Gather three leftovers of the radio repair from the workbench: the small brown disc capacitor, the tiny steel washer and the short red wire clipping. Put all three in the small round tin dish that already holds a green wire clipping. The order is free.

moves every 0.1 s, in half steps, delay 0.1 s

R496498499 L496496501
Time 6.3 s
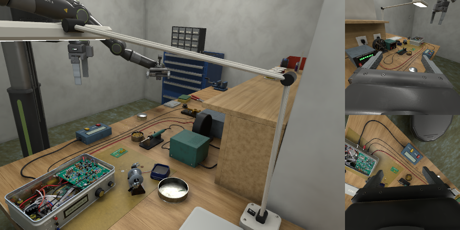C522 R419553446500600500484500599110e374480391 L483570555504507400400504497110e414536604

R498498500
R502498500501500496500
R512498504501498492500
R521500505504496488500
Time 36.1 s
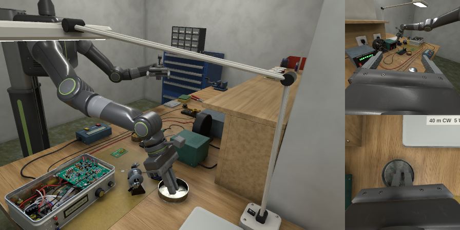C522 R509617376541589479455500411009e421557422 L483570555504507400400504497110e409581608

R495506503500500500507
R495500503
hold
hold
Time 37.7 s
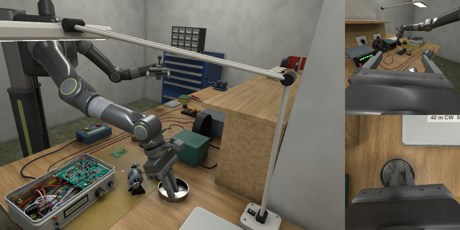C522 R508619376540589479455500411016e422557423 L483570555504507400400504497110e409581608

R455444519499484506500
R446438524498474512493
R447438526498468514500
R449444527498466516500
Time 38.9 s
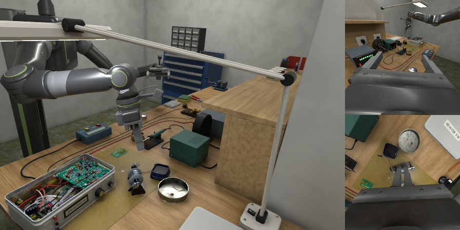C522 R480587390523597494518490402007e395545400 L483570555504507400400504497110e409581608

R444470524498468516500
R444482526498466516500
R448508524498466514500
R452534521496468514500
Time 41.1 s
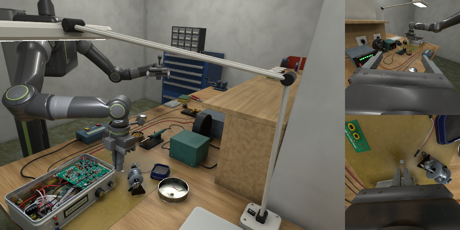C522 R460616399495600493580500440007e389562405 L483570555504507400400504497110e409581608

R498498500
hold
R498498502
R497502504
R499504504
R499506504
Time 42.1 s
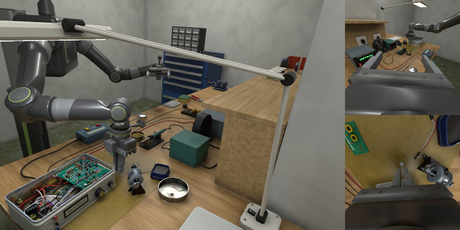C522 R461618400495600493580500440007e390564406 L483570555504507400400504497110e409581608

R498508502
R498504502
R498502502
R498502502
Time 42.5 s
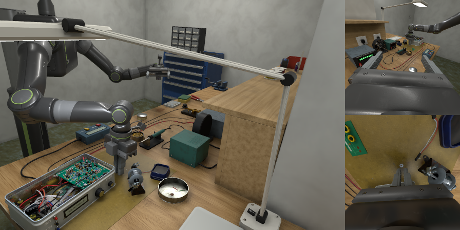C522 R461620400494600493580501440007e391565407 L483570555504507400400504497110e409581607

R498502502
R498502500
R498504500
R498506500
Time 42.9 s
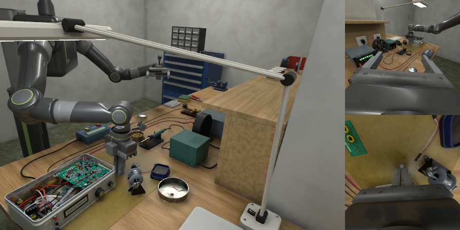C522 R461621400495600493580500440007e391566408 L482570555504507400400504497110e409581607

R498498500
hold
hold
hold
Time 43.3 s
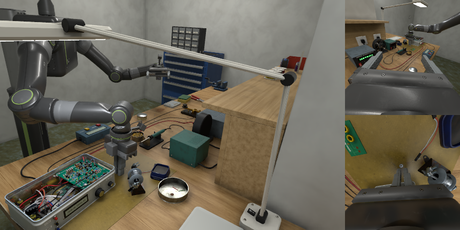C522 R461621400494600493580501440007e391566407 L483570555504507400400504497110e409581607

hold
hold
R501498508
R504500515
R511500522
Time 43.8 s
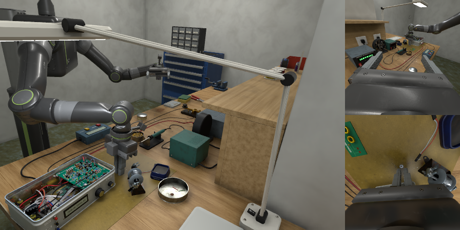C522 R461621401494600493580500439007e391566408 L483570555504507400400504497110e409581607

R516500527500500498500
R516500527
R516500527
R516500527
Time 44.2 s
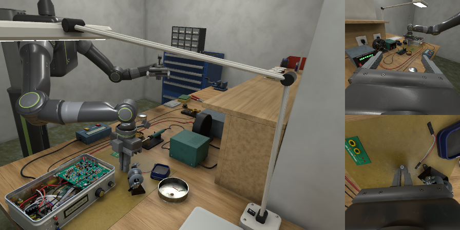C522 R465621406495600493580500439007e394568411 L483570555504507400400504497110e409581608

R515500524
R516500527
R516498525
R516498525
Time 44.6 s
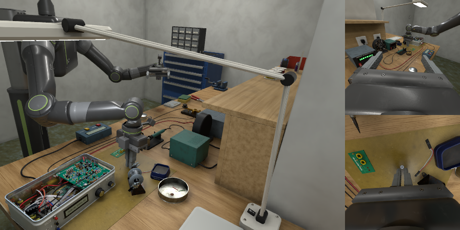C522 R469621411495600493580500439007e398571415 L483570555504507400400504497110e409581607

R516498525
R516498527500498500500
R516498525
R515498524500498500500
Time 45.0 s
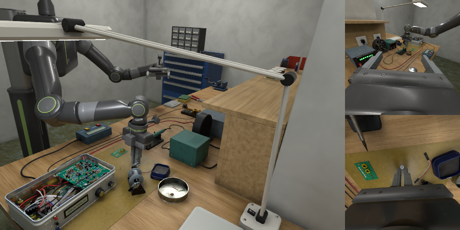C522 R473621416495600493580500440007e402573419 L483570555504507400400504497110e409581607

R513498524500496500500
R511498520
R509498518
R506498513
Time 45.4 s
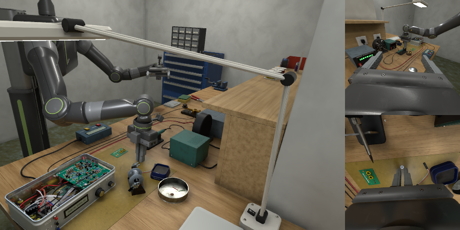C522 R477621421495600493581500442007e406575423 L483570555504507400400504497110e409581607

R505498509500498500500
hold
hold
R498498502
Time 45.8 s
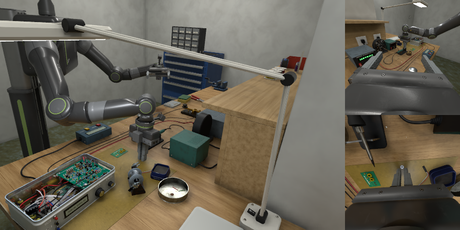C522 R478621422495600493582500442007e408575425 L483570555504507400400504497110e409581607

hold
hold
hold
hold
R497500504
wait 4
R499500504
R501500506
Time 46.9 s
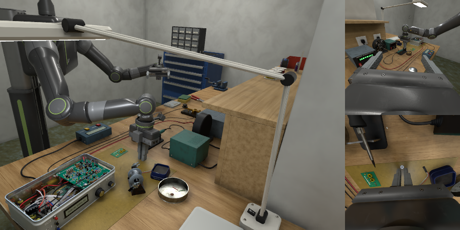C522 R478621423495600493582500442007e408576425 L483570555504507400400504497110e409581607

R504500511
R506500513
R506500513
R504500513
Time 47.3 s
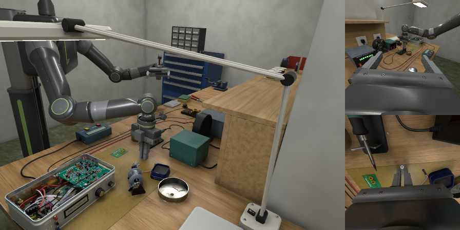C522 R479621425495600493582500442007e409576427 L483570555504507400400504497110e409581607

R502500510
R501500506498500498500
hold
R498500502500500500510
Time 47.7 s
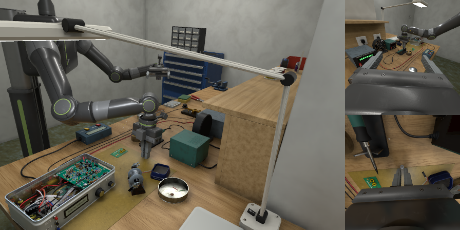C522 R480621426496600492582499442007e410577428 L483570555504507400400504497110e409581607

R498496502
R498490502
R501488506507500493500
R506490513516500488500
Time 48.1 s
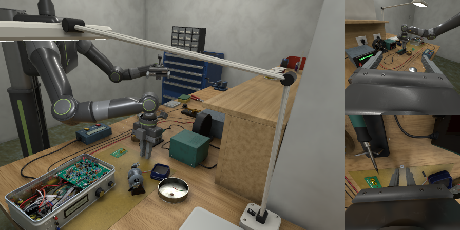C522 R481620427496600494582500442017e410576428 L483570555504507400400504497110e409581607

R507494517518500489500
R511498518518500489500
R508500515512500490500
R504500511507500495500
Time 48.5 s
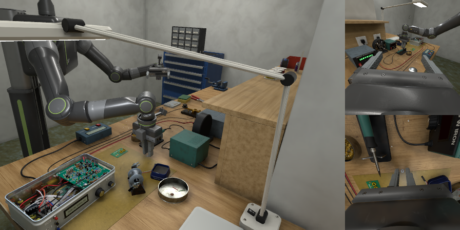C522 R483620430505600506582500442017e408575425 L483570555504507400400504497110e409581607

hold
hold
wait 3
R498500502500502498500
R497504504
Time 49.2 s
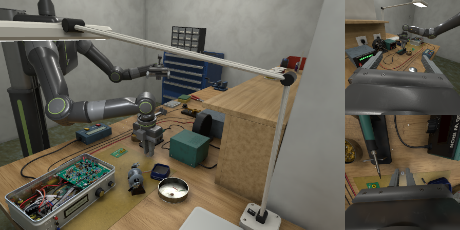C522 R484620431506599508582500442017e407575424 L483570555504507400400504497110e409581607

R498506502
R498506502
hold
hold
